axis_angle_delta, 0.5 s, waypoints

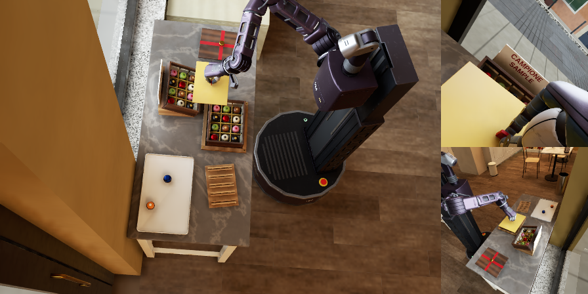R 525 -131 1012, -2 -3 -100, 93 -37 -1, 0, tips 13 33 105, 14 46 106, 5 37 58, -8 34 51, -18 34 46. Base. Camera 793 705 2683, -14 -31 -94, -98 20 8

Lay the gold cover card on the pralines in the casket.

position: -4.8 11.2 0.0; rotation: 0.75 -0.52 -0.41 1.7; thumb: 0.0 0.7 -0.2; index: 0.1 -0.6 -0.2; middle: 0.0 0.0 0.0; ring: 0.0 0.0 0.0; little: 0.0 0.0 0.0
base: 0.0 -0.1 0.0
